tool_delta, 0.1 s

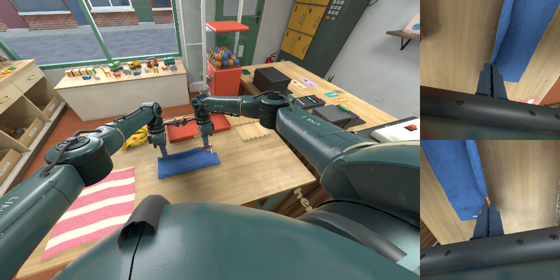R -19 523 435, 10 94 -31, -27 33 91, 2. L -206 522 378, 10 94 -32, 27 -33 -90, 2. Base. Head -20 48. Camera 1361, 0 74 67, 100 0 0

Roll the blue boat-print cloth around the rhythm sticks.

R499501507498500500501 L499498507503500500501 B500500500
